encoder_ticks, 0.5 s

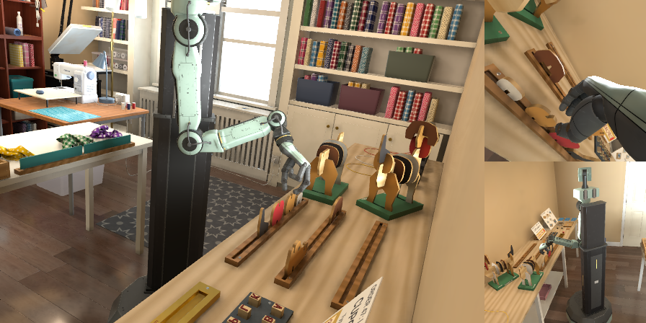R joints -83 -1 117 -36 -89 14, 259 404 117, 33 -24 -91, 60 80 0, 27, tips 19 33 149, 31 79 150, 8 79 150, -13 48 80. Torso joints 765. Base. Camera 1537 -10 632, -94 16 -31, 13 99 11
1106,2034,3377,1643,1032,2203,27,19,33,149,31,79,150,8,79,150,-13,48,80,765,0,0,2048

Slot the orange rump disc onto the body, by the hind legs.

1106,2016,3311,1640,1100,2251,12,20,41,149,31,72,150,8,70,150,-13,48,80,765,0,0,2048
